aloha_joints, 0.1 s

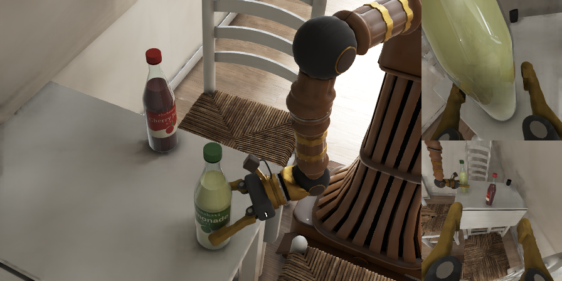R joints 128 37 51 125 90 -8 21, 417 29 1144, 22 92 -33, 96 -26 -7, 100. L joints 112 62 -23 107 155 -81 0, 315 655 857, 74 60 -30, 63 -78 0, 100. Torso joints 426. Camera 49 1150 1684, 32 -60 -74, -89 -46 -1
[1.952, 1.081, -0.393, 1.869, 2.698, -1.413, 0.003, 1.00, 2.235, 0.638, 0.887, 2.179, 1.571, -0.148, 0.363, 1.00, 0.426]

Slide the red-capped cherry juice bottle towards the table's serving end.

[1.959, 1.079, -0.402, 1.879, 2.698, -1.417, 0.002, 1.00, 2.235, 0.637, 0.887, 2.178, 1.569, -0.149, 0.365, 1.00, 0.426]
